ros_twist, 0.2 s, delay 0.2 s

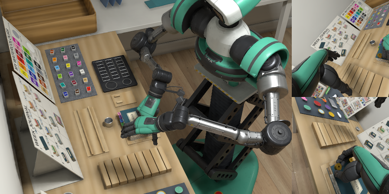R 391 -39 53, 0 -1 -100, 94 33 0, 19, tips 16 29 125, 24 64 125, 6 62 125, -10 40 57, -22 41 52. L 539 90 206, 12 -19 -98, -56 80 -22, 96, tips 15 12 123, 21 -106 124, 4 -106 125, -13 -107 122, -28 -104 102. Base. Camera 1241 1022 1553, -44 -56 -70, -79 61 1

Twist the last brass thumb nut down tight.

right_twist: {linear: {x: 0.002, y: 0.000, z: -0.001}, angular: {x: -0.02, y: -0.01, z: 2.06}}
right_gripper: {position: 0.023}
right_thumb: {thumb_x: 0.000, thumb_y: 0.000, thumb_z: 0.000}
right_index: {index_x: 0.000, index_y: 0.000, index_z: 0.000}
right_middle: {middle_x: 0.000, middle_y: 0.000, middle_z: 0.000}
right_ring: {ring_x: 0.000, ring_y: 0.000, ring_z: 0.000}
right_little: {little_x: 0.000, little_y: -0.003, little_z: 0.006}
left_twist: {linear: {x: 0.000, y: 0.000, z: 0.000}, angular: {x: 0.00, y: 0.00, z: 0.00}}
left_gripper: {position: 0.096}
left_thumb: {thumb_x: 0.000, thumb_y: 0.000, thumb_z: 0.000}
left_index: {index_x: 0.000, index_y: 0.000, index_z: 0.000}
left_middle: {middle_x: 0.000, middle_y: 0.000, middle_z: 0.000}
left_ring: {ring_x: 0.000, ring_y: 0.000, ring_z: 0.000}
left_little: {little_x: 0.000, little_y: 0.000, little_z: 0.000}
cmd_vel: {linear: {x: 0.000, y: 0.000}, angular: {z: 0.00}}
